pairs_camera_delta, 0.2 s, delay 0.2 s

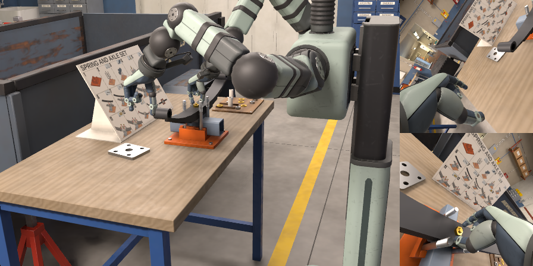R -10 -106 1637, 1 93 36, -69 -26 68, 15, tips 12 21 104, 13 59 105, 6 37 61, -8 34 54. L -145 -60 1208, 2 94 34, 81 18 -56, 39, tips 12 -4 104, 12 -75 106, 5 -36 62, -8 -33 55. Base. Camera 1388, -3 -94 -34

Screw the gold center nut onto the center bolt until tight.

R: position x=-4 y=+3 z=-5 rotation rx=-0.7 ry=+0.1 rz=-0.5 grip=+1 thumb thumb_x=+0 thumb_y=-1 thumb_z=+1 index index_x=-1 index_y=+0 index_z=+0 middle middle_x=+0 middle_y=+0 middle_z=+2 ring ring_x=+0 ring_y=+0 ring_z=+1 | L: position x=+0 y=+0 z=+1 rotation rx=-0.1 ry=+0.0 rz=+0.0 grip=+1 thumb thumb_x=+0 thumb_y=+0 thumb_z=+0 middle middle_x=+0 middle_y=+0 middle_z=+0 ring ring_x=+0 ring_y=+0 ring_z=+0 | base forward=+0 left=+0 turn_left=+0.0
